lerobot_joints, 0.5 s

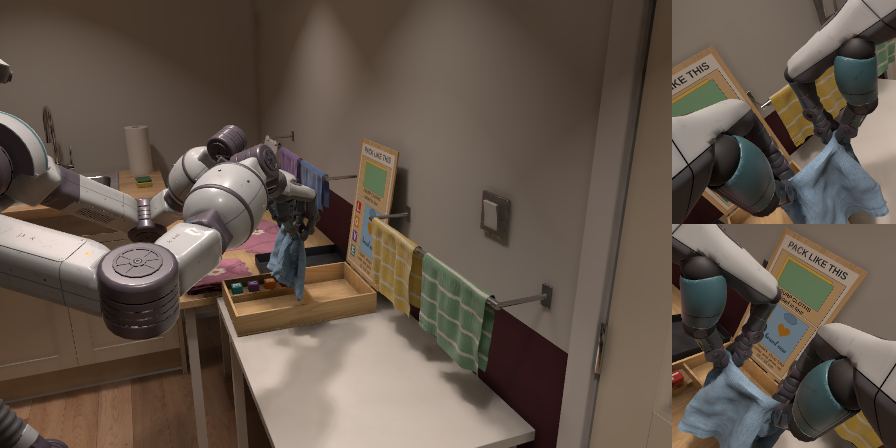R joints 99 26 -71 100 56 -63 42, 771 127 1085, 6 19 -98, 83 54 16, 0, tips 22 45 153, 29 64 155, 5 62 154. L joints 64 40 -22 116 43 -86 31, 746 221 1088, 15 -14 -98, -98 13 -17, 0, tips 20 -44 154, 26 -65 155, 6 -64 154. Torso joints 476. Base. Camera 693 -1215 1543, 12 94 -31, 99 -13 -1
{"right_j1.pos": 99.2, "right_j2.pos": 25.7, "right_j3.pos": -71.3, "right_j4.pos": 99.5, "right_j5.pos": 55.7, "right_j6.pos": -63.5, "right_j7.pos": 41.8, "right_grip.pos": 0, "right_thumb_x.pos": 21.7, "right_thumb_y.pos": 45.3, "right_thumb_z.pos": 153.1, "right_index_x.pos": 28.8, "right_index_y.pos": 64.1, "right_index_z.pos": 155.3, "right_middle_x.pos": 5.4, "right_middle_y.pos": 62.0, "right_middle_z.pos": 154.1, "left_j1.pos": 63.6, "left_j2.pos": 40.1, "left_j3.pos": -21.8, "left_j4.pos": 116.4, "left_j5.pos": 43.0, "left_j6.pos": -86.2, "left_j7.pos": 31.3, "left_grip.pos": 0, "left_thumb_x.pos": 20.5, "left_thumb_y.pos": -44.5, "left_thumb_z.pos": 153.6, "left_index_x.pos": 26.5, "left_index_y.pos": -65.0, "left_index_z.pos": 155.3, "left_middle_x.pos": 6.1, "left_middle_y.pos": -64.3, "left_middle_z.pos": 154.3, "t1.pos": 475.5, "forward.pos": 0.0, "left.pos": 0.0, "turn_left.pos": 0.0}

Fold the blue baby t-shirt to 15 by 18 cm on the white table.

{"right_j1.pos": 99.1, "right_j2.pos": 18.6, "right_j3.pos": -72.6, "right_j4.pos": 90.7, "right_j5.pos": 48.3, "right_j6.pos": -57.8, "right_j7.pos": 41.5, "right_grip.pos": 0, "right_thumb_x.pos": 24.9, "right_thumb_y.pos": 73.1, "right_thumb_z.pos": 142.0, "right_index_x.pos": 28.7, "right_index_y.pos": 41.6, "right_index_z.pos": 145.5, "right_middle_x.pos": 6.5, "right_middle_y.pos": 53.2, "right_middle_z.pos": 149.3, "left_j1.pos": 62.6, "left_j2.pos": 42.2, "left_j3.pos": -19.6, "left_j4.pos": 109.8, "left_j5.pos": 42.6, "left_j6.pos": -76.6, "left_j7.pos": 23.5, "left_grip.pos": 0, "left_thumb_x.pos": 24.4, "left_thumb_y.pos": -74.8, "left_thumb_z.pos": 141.8, "left_index_x.pos": 29.0, "left_index_y.pos": -42.2, "left_index_z.pos": 145.6, "left_middle_x.pos": 6.7, "left_middle_y.pos": -54.6, "left_middle_z.pos": 149.1, "t1.pos": 476.1, "forward.pos": 0.1, "left.pos": -0.1, "turn_left.pos": 0.0}
